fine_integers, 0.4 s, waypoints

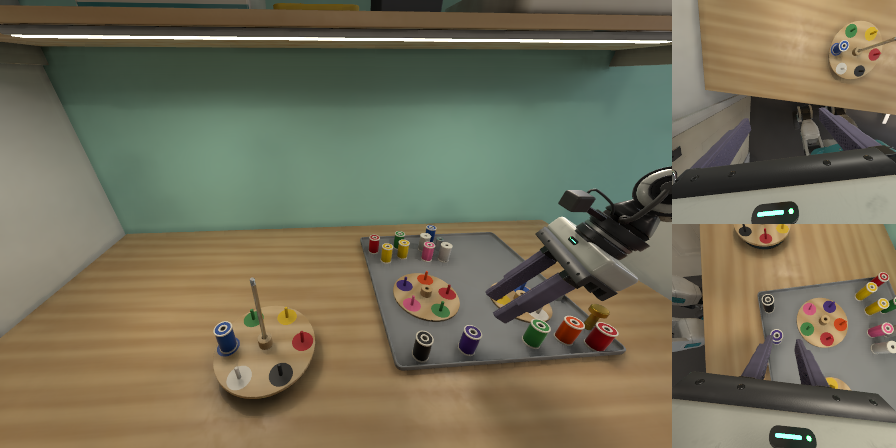R 358 -416 122, 28 42 -86, 83 -56 -1, 42. L 370 269 297, 0 0 -100, 0 -100 0, 128. Base. Head -20 30. Camera 155 -31 472, 81 -29 -50, -34 -94 0
35820,-41582,12218,-24798,-13236,-6680,4150,36992,26939,29680,31398,19,-3,12800,0,0,0,-3460,5231

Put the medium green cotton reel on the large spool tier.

32804,-51389,7974,-23790,-15161,-5922,4150,36990,26936,29681,31408,19,-2,12800,-1,0,2,-3441,5245
